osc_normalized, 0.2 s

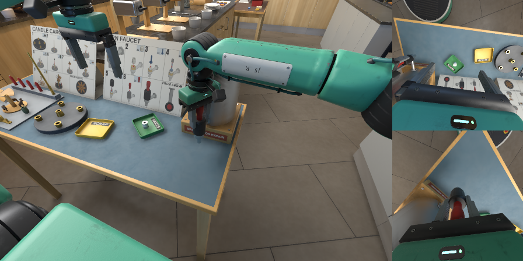R 526 200 146, 0 1 -100, -87 49 0, 39. L 443 448 306, 0 0 -100, 0 100 0, 110. Camera 132 38 508, 66 29 -69, 40 -92 0

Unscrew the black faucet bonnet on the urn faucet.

[0.000, 0.000, 0.000, 0.000, 0.000, 0.008, 0.46, 0.000, 0.000, 0.000, 0.000, 0.000, 0.000, -1.00]
